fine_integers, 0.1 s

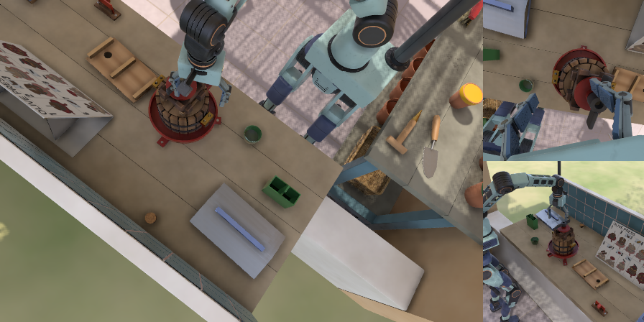R 510 -212 278, 1 1 -100, 53 -85 0, 112. Base. Camera 793 37 1019, -29 -6 -96, -66 73 16
51040,-21211,27829,-30159,-8637,-133,11203,0,0,0

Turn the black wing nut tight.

50608,-25261,27722,-30185,-8673,-208,11227,14,-8,-1
